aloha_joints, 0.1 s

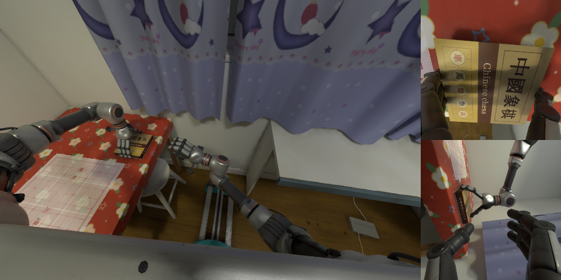R joints 17 -3 -46 67 -53 39 61, 511 213 113, 20 97 17, -7 -15 99, 61, tips 0 -40 145, 23 38 147, 0 38 147, -23 38 147. L joints 64 58 -80 66 -96 74 3, 583 480 26, 0 -2 -100, 100 -8 0, 126, tips 0 85 139, 23 -83 140, 0 -83 140, -23 -83 140. Torso joints 605. Base. Head 5 50. Camera 126 6 651, 64 6 -76, 9 -100 0
[1.125, 1.015, -1.391, 1.154, -1.684, 1.290, 0.052, 1.00, 0.000, 0.085, 0.139, 0.023, -0.083, 0.140, 0.000, -0.083, 0.140, -0.023, -0.083, 0.140, 0.305, -0.059, -0.808, 1.166, -0.918, 0.674, 1.066, 0.48, 0.000, -0.040, 0.145, 0.023, 0.038, 0.147, 0.000, 0.038, 0.147, -0.023, 0.038, 0.147, 0.605, 0.000, 0.000, 0.000, 0.086, 0.871]

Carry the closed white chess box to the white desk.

[1.122, 1.012, -1.392, 1.148, -1.683, 1.287, 0.049, 1.00, 0.000, 0.051, 0.151, 0.023, -0.066, 0.147, 0.000, -0.066, 0.147, -0.023, -0.066, 0.147, 0.355, -0.061, -0.944, 1.142, -0.638, 0.600, 0.874, 0.48, 0.000, -0.040, 0.145, 0.023, 0.038, 0.146, 0.000, 0.038, 0.146, -0.023, 0.038, 0.146, 0.606, 0.000, 0.000, 0.000, 0.084, 0.872]
